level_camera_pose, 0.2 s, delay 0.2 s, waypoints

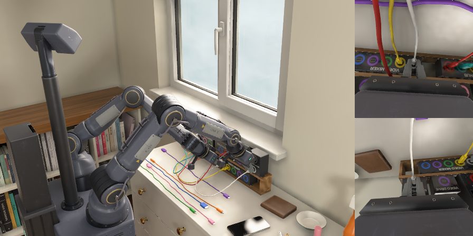R 272 812 1351, 45 85 29, -55 0 84, 10. L 160 879 1523, 59 71 38, -54 0 84, 11. Base. Camera 927, -2 39 92, 100 4 0
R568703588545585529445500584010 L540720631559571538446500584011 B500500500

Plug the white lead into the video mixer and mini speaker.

R570702589547583530446500584000 L542719632561569539446500584000
